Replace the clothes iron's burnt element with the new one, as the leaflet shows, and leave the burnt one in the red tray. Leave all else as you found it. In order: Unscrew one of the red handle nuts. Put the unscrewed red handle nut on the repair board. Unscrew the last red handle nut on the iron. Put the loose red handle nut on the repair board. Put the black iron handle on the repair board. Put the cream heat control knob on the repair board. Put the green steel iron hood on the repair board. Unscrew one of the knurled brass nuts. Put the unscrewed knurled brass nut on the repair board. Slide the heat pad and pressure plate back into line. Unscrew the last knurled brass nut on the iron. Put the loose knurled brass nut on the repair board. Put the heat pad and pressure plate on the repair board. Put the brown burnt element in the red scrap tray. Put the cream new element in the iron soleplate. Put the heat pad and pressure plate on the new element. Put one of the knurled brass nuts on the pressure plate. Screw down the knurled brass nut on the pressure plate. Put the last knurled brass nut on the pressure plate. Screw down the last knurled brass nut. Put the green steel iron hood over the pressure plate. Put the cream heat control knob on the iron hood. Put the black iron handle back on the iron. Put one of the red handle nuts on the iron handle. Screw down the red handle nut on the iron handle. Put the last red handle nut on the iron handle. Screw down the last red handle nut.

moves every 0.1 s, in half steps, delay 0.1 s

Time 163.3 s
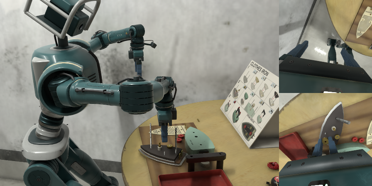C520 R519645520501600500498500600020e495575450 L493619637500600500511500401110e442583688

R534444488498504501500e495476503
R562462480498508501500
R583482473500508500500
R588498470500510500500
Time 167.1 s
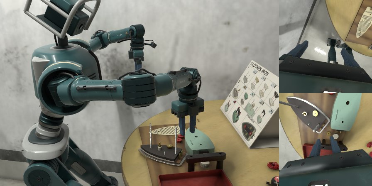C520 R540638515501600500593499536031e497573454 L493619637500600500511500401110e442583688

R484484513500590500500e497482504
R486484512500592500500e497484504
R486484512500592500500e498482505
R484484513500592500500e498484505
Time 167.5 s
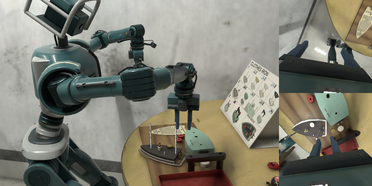C520 R536635518501600500595499468031e497568455 L493619637500600500511500401110e442583688

R484484513500588500500e498484505
R487488509500574500500e498486505
R490490507500558500500e500490504
R495494503501534502500e499494503
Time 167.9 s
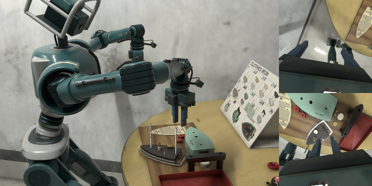C520 R533631521501600500557499418031e497565456 L493619637500600500511500401110e442583688

R498498501
hold
hold
R488502507500518500540
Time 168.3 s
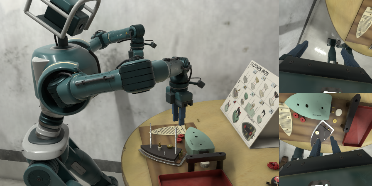C520 R533631521501600500544500410031e496564456 L493619637500600500511500401110e442583688

R474502512500540500540
R463502516500560500540
R454502520498574501540
R451504522498578501540e500478512
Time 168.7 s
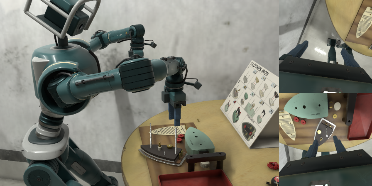C520 R528631524501600500518500402055e496563456 L493619637500600500511500401110e442583688

R452504521500576500534e497476511
R463502516500562500500
R473502510500546500500
R487502505500524500500
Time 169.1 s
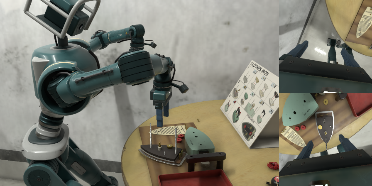C520 R518632528501600499465500406091e496559459 L493619637500600500511500401110e442583688

R496500502
hold
R500500500500500500500
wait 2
R500526500
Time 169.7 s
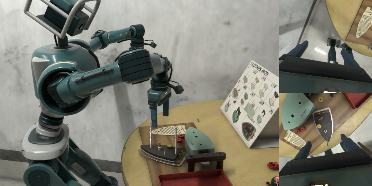C520 R516632529501600499455500411098e496558459 L493619637500600500511500401110e442583688

R501554502
R501574502
R500584500e521534514
R500588500e521536514
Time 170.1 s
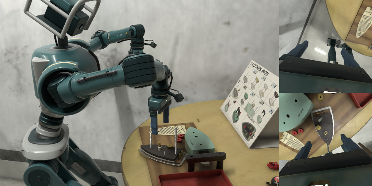C520 R516642529501600499455500411098e499563460 L493619637500600500511500401110e442583688

R500586500e521536518
R500574500
R502560499
R502542499
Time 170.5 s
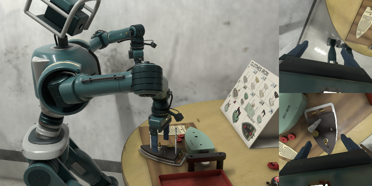C520 R517660529501600499455500411098e503571464 L493619637500600500511500401110e442583688

R500524500
R500510500
hold
R500500500
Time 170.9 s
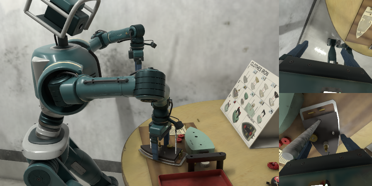C520 R517667529501600499455500411098e505574465 L493619637500600500511500401110e442583688

R500500500501500502460
R500500500501500502460
R500500500500500500460
R500500500500500500460
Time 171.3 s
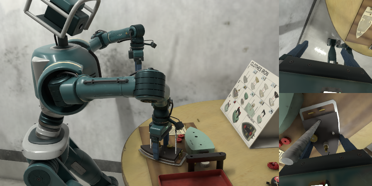C520 R517667529500600499455500411084e505574465 L493619637500600500511500401110e442583688

R500500500500500500490
R500500500500500500490
R500500500500500500490
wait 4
R500500500500508500500
R500500500500518500500
R501498502500524500500
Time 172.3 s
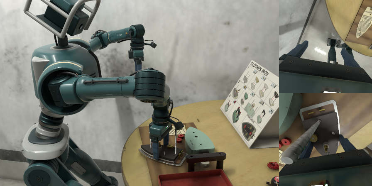C520 R517667529501600499452500412084e505575465 L493619637500600500511500401110e442583688

R500498500500524500500
R500498500500522500500
R500498500500522500500
R500498500500522500500
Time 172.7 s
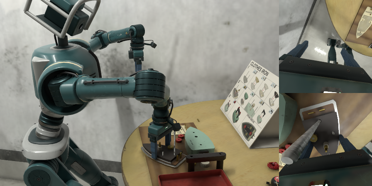C520 R517667529500600499438500422084e505575465 L493619637500600500511500401110e442583688

R500498500500522500500
R503498501500522500500e500494500
R503498501500524500500
R504498500500524500500
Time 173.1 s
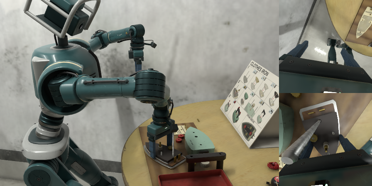C520 R517667529500600500426500433084e505575465 L493619637500600500511500401110e442583688

R506498499500522500500
R506498499500522500500
R506498499500522500500
R506498499500522500500
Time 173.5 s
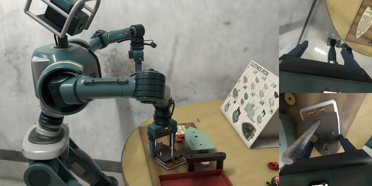C520 R518667529501600500415500447084e505575465 L493619637500600500511500401110e442583688

R508498498500524500500
R508498498500524500500
R508498498500522500500
R511498499499522498500e501492506
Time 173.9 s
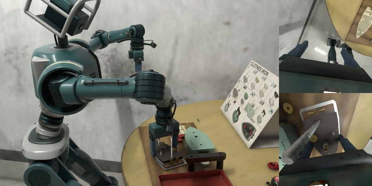C520 R520667528501600500408500462084e504576464 L493619637500600500511500401110e442583688

R512498498499522498500
R517498498500522500500
R517498498500522500500
R515498499500522500500
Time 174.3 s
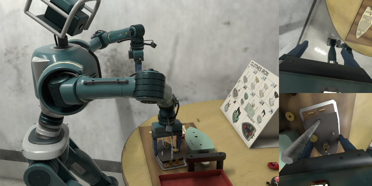C520 R523667528501600500403501477084e505575465 L493619637500600500511500401110e442583688

R513498500500520500500
R509498500500514500500
hold
hold
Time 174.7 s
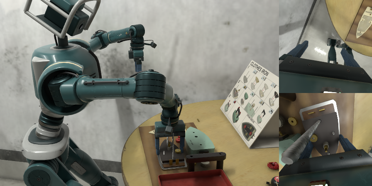C520 R525667528501600500401501489084e505576465 L493619637500600500511500401110e442583688

R499498498500500500514
hold
R500500500
hold
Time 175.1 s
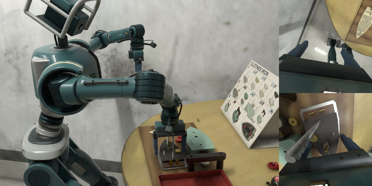C520 R525666528501600500401501489098e505576465 L493619637500600500511500401110e442583688

R500498500
R499480498
R500458500
R498438501
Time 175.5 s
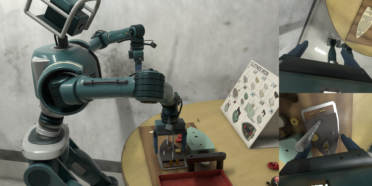C520 R525664527501600500401501489098e504575464 L493619637500600500511500401110e442583688

R498424501e484460488
R500410500e482452492
R500404500497498499500
R502414499498488501500
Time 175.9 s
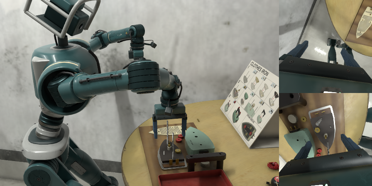C520 R525646528501600500401501489098e501566461 L493619637500600500511500401110e442583688

R505430497500474500460
R508452493500448500460
R510470493500426500460e493498492
R511486492501416502460e497502495
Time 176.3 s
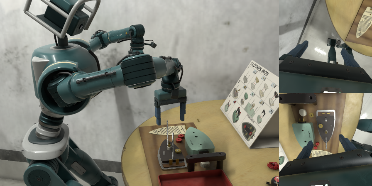C520 R526632527501600500408501461082e497561459 L493619637500600500511500401110e442583688

R511494492500414500460
R513500491500414500463
R513500491500414500500
R511500492500416500500
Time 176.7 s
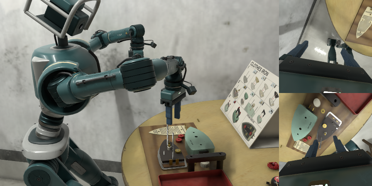C520 R528631525500600500451500413046e497563458 L493619637500600500511500401110e442583688

R511500492500414500500e500508496
R511500492500414500500e500506496
R511500492500416500500e500506496
R510502493500430500500
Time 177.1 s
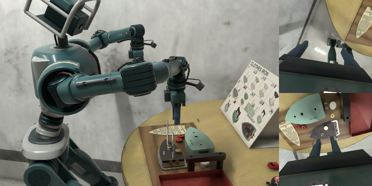C520 R531630523500600500513500401032e497566456 L493619637500600500511500401110e442583688

R508500493500446500500
R504500495499470498500
R502500499
hold
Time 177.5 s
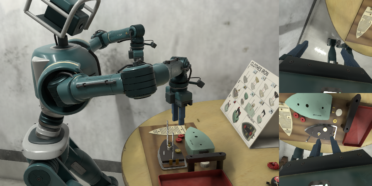C520 R532631522501600499545499410032e497567456 L493619637500600500511500401110e442583688

hold
R499520503
R500544504
R499566503501502502500
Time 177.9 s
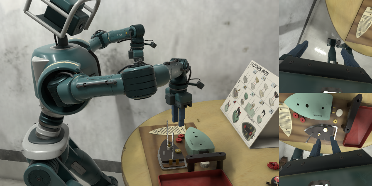C520 R532634522501600499544499410032e498568456 L493619637500600500511500401110e442583688

R500576500503506501500e509528504
R500580500502506499500
R500576500500504500500
R500562500500506500500
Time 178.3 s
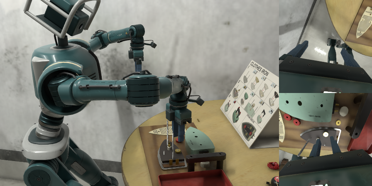C520 R532650522501600500541500409032e500574457 L493619637500600500511500401110e442583688

R500544500500508500500
R500530500500514500500
R500524500500520500500
R500522500500524500500
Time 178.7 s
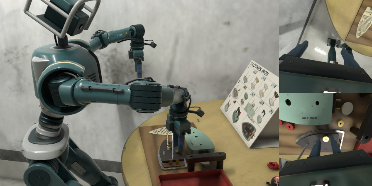C520 R533660522500600500533500406032e502580458 L493619637500600500511500401110e442583688

R500518500500524500469
R500510500500516500500
R500504500
hold
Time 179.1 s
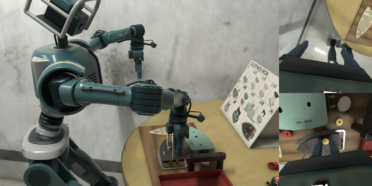C520 R533663522500600499520499402022e502581459 L493619637500600500511500401110e442583688

R499502503502492499500e500496500
R499502503502454499500e500496500
R499502503500412500500
R498502501500392500500e500502500
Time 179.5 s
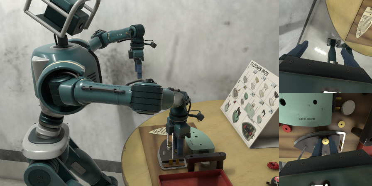C520 R533663522501600500542499409022e502581459 L493619637500600500511500401110e442582688

R500502500500388500500
R500502500500388500500e500500500
R500502500500388500500
R500502500500388500500e500498500
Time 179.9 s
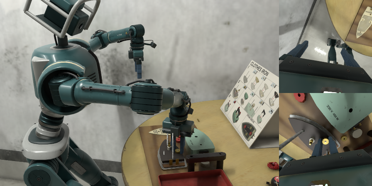C520 R532663522501600499595499470022e502581459 L493619637500600500511500401110e442583688

R500502500502396499510
R500502500500434500506
R500502500500476500500
hold
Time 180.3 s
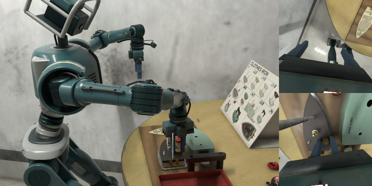C520 R532663522501600499596499530028e502581459 L493619637500600500511500401110e442583688

R500498500500508500500
R500498500500548500500e500496500
R501500502500588500500
R500500500500606500500e500498500
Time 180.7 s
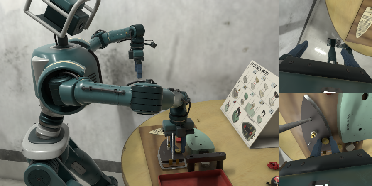C520 R532663522501600500600499506028e502581459 L493619637500600500511500401110e442582688

R500500500500610500500
R500500500500612500500e499498498
R500500500500610500500
R500500500500610500500e500498500
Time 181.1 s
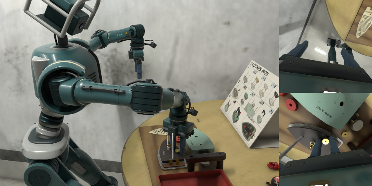C520 R532663522501600500572499430028e502581459 L493619637500600500511500401110e442582688

R500500500501604502472
R500500500500564500500
R500500500500522500500
hold
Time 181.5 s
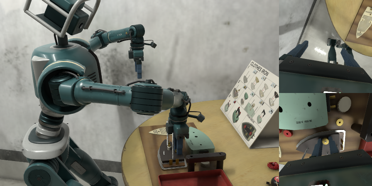C520 R533663522501600500520499402022e502581459 L493619637500600500511500401110e442582688

R498500501500492500500
R498500501500452500500e500498500
R498500501501412502500
R498500501501394502500e500498500
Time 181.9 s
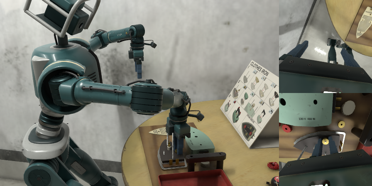C520 R533663522501600499543499410022e502581459 L493619637500600500511500401110e442582688

R498500501500390500500
R500500500500388500500e499500498
R500500500500388500500
R500500500500390500500e499500498
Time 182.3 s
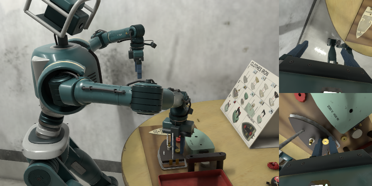C520 R532663522501600499596499471021e502581459 L493619637500600500511500401110e442582688

R500500500502398499510
R500500500500436500507
R500500500500478500500
hold
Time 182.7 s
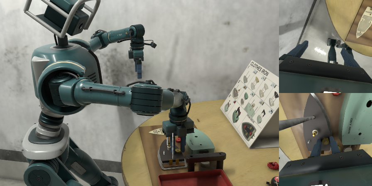C520 R532663522501600499595499530028e502582459 L493619637500600500511500401110e442583688

R502500499500508500500e500496500
R502500499500546500500e501494502
R500500500500588500500
R498500501500608500500e500500500
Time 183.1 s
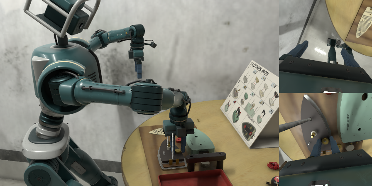C520 R533663522501600500600499506028e502581459 L493619637500600500511500401110e442582688

R500500500500610500500
R501500502500610500500e500498500
R500502500500610500500
R500500500500610500500e500498500
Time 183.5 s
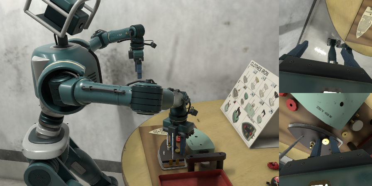C520 R533663522501600500572499431028e502581459 L493619637500600500511500401110e442582688

R500500500501604502472
R500500500501564502500
R500500500500522500500
hold
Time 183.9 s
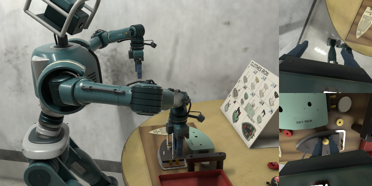C520 R533663522501600500520500402021e502581459 L493619637500600500511500401110e442582688

R500500500500492500500
R500500500500452500500e501496502
R500500500500412500500 Le502504499
R500500500500394500500e500498500
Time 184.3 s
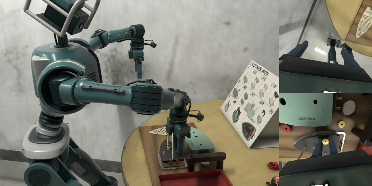C520 R533663522501600500543499410020e502581459 L493619637500600500511500401110e442582688

R500500500500390500500 Le504504498
R500500500500388500500e500498500
R500500500500390500500
R500500500502390499500e499496498
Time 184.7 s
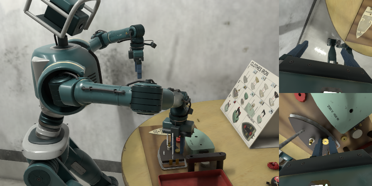C520 R532663522501600499596499471020e502581459 L493619637500600500511500401110e442583688

R500500500502396499500
R500500500500436500500
R500500500500478500500
hold
